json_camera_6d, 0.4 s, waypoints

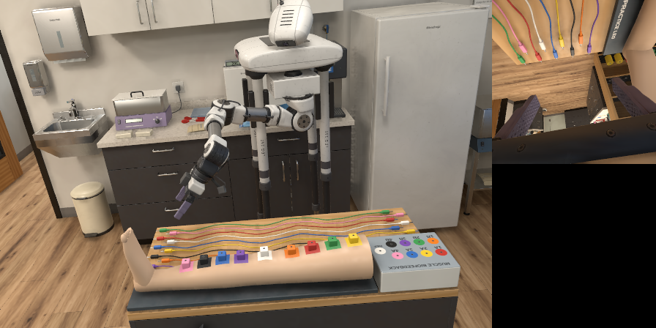R -222 139 1333, -57 77 27, 12 41 -91, 110. Base. Camera 1712, -9 -90 -42
{"arm": {"position": [-0.222, 0.139, 1.333], "rotation": [0.810, 0.489, 0.323, 0.116, 0.407, -0.906], "gripper": 0.110}, "base": [0.000, 0.000, 0.000]}

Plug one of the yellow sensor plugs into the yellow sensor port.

{"arm": {"position": [-0.222, 0.139, 1.333], "rotation": [0.810, 0.489, 0.323, 0.116, 0.407, -0.906], "gripper": 0.110}, "base": [0.042, 0.020, -0.116]}
